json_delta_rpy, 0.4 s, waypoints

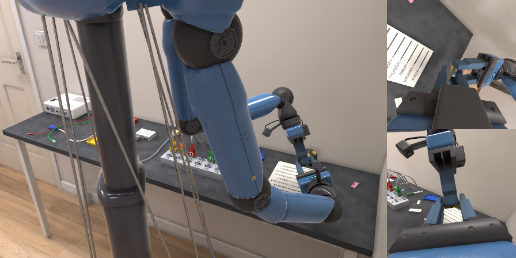R 469 120 986, 14 99 4, 92 -14 36, 39. L 472 136 988, 27 -43 -86, -27 -89 36, 24. Base. Camera -15 -760 1610, 11 88 -46, 99 -14 -2

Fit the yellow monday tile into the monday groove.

{"right": {"position": {"x": 0.1, "y": -0.2, "z": 0.1}, "grip": 0.00}, "left": {"position": {"x": 0.3, "y": -0.1, "z": -0.3}, "grip": 0.02}, "base": {"forward": -0.1, "left": 0.1, "turn_left": 0.0}}
